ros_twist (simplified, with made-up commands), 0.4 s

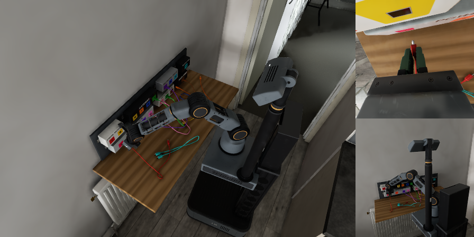R 586 284 993, 41 -7 -91, -16 -99 0, 11. Base. Camera 35 859 2099, 26 -59 -76, -92 -40 0

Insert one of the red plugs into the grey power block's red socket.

twist: {linear: {x: 0.038, y: 0.019, z: -0.010}, angular: {x: 0.03, y: -0.01, z: 0.02}}
gripper: {position: 0.000}
cmd_vel: {linear: {x: 0.000, y: 0.000}, angular: {z: 0.000}}
